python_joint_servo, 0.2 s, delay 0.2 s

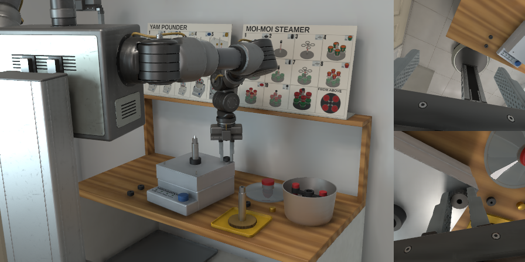R joints 87 27 -112 82 -67 0 -55, 566 -251 143, 0 0 -100, 35 -94 0, 23. L joints 143 17 -139 72 -84 55 126, 560 296 590, 0 0 -100, 0 -100 0, 110. Torso joints 928. Camera -965 -808 703, 88 39 -27, 39 -92 -3
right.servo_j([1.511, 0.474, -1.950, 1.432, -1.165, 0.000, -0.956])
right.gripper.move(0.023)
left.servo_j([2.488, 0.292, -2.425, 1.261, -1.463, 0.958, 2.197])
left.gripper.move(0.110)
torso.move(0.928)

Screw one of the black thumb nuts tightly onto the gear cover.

right.servo_j([1.443, 0.493, -1.800, 1.412, -1.271, -0.066, -0.032])
right.gripper.move(0.000)
left.servo_j([2.492, 0.291, -2.430, 1.257, -1.467, 0.964, 2.189])
torso.move(0.926)
